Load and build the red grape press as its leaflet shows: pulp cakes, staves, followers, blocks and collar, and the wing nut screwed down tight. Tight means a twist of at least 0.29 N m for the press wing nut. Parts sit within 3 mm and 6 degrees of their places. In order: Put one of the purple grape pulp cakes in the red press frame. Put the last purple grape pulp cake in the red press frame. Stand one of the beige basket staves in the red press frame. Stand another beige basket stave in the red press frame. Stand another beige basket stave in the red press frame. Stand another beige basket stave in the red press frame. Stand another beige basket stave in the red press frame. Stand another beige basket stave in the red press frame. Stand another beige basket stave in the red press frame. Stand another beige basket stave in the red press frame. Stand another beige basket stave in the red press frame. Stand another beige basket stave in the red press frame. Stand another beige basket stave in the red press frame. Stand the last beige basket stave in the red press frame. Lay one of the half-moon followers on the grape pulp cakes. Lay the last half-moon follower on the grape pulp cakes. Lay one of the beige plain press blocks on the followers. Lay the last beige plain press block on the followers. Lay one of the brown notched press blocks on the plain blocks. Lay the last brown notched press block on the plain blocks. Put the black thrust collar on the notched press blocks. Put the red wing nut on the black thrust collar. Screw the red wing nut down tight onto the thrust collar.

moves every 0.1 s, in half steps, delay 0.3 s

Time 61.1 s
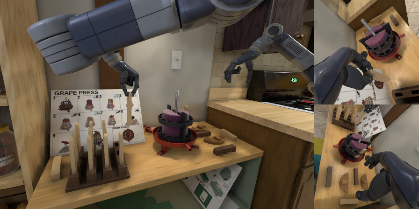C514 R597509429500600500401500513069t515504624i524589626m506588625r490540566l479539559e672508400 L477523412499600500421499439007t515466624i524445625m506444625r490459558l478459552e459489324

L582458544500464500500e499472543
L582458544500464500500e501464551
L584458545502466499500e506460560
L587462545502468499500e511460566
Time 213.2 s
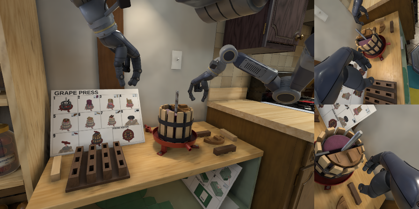C514 R555534433506599509415500553034t515522624i523571625m506571625r490541566l479539560e645517409 L479509362500600500440500420022t515472625i524435625m507435626r490460566l478461560e474468268

R545544502507462496500
R547550503507462496500
R545556504507464499500
R545562504508464501500
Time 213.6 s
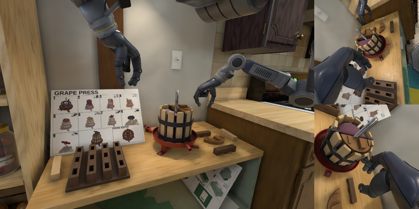C514 R564542434505598517404501528034t515522624i523571625m506571625r490541566l479539560e657518401 L479509362500600500440500420022t515472625i524435625m507435626r490460566l478461560e474468268

R547566503508464501500
R547568503508464501500
R546570506508462501500
R545568504508462501500
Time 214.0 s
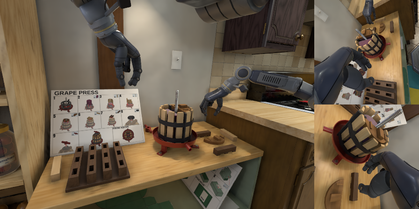C514 R574556435500597523400500501034t515522624i523571625m506571625r490541566l479539560e667519391 L479509362500600500440500420022t515472625i524435625m507435626r490460566l478461560e474468268

R542564504508466501500
R534552503506472501500
R525536502504480502500
R516518500503490500500
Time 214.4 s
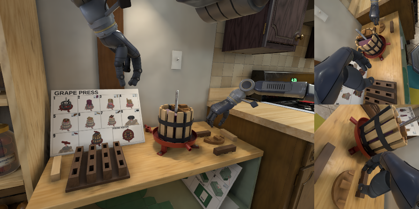C514 R583571437492596528403500474034t515522624i523571625m506571625r490541566l479539560e672517387 L480509362500600500440500420022t515472625i524435625m507435626r490460566l478461560e474468268

hold
hold
hold
hold
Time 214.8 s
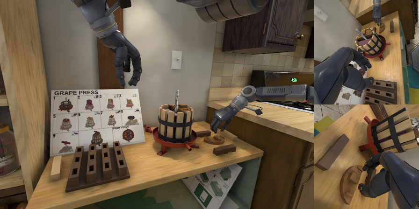C514 R586576437489595529406500465034t515522624i523571625m506571625r490541566l479539560e673517386 L480509362500600500440500420022t515472625i524435625m507435626r490460566l478461560e474468268

R502520499500498500500
R502542499
R500546497e489510499
R500540497
R502524499
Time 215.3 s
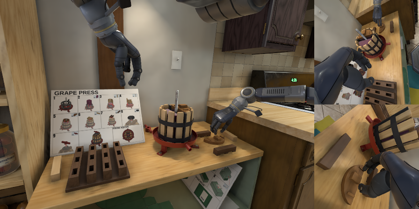C514 R586580437489595529407500464034t515522624i523571625m506571625r490541566l479539560e672518385 L480509362500600500440500420022t515472625i524435625m507435626r490460566l478461560e474468268

hold
hold
Ri501500500
Rt500504500i501497500m500495500
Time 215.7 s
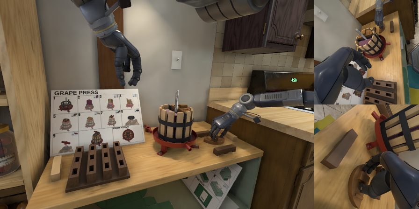C514 R586585437489595529407500464034t515522624i523571625m506571625r490541566l479539560e670519385 L479509362500600500440500420022t515472625i524435625m507435626r490460566l478461560e474468268

Rt500505500i501496500
Rt500505500m500494500
Rt500505500i500495500m500494500
Rt500499500i500495500m500495500
Rt500499500i500495500m500494500
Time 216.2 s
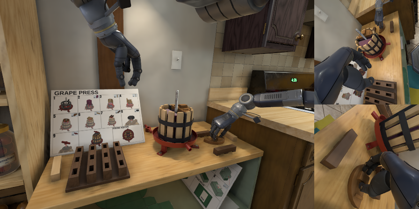C514 R586585437489595529407500464027t515526625i524569625m506566625r490541566l479539560e670519385 L479509362500600500440500420022t515472625i524435625m507435626r490460566l478461560e474468268

Ri500495500m500499500
Ri500495500m500500499
Ri500495500
Ri500494500
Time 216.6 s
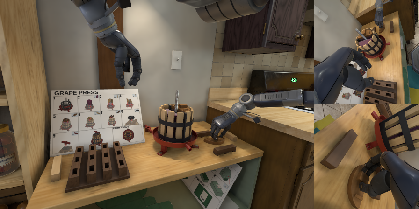C514 R586585437489595529407500464023t515525625i524564626m507562626r490541566l479539560e670519385 L479509362500600500440500420022t515472625i524435625m507435626r490460566l478461560e474468268

Ri500493500
Rt500503499i500498499
Rt501512498i499495498m500496499r500500498l500500499
Rt502521494i498491496m499492497r500500497l501500497
R504498499t502525492i498487495m499490496
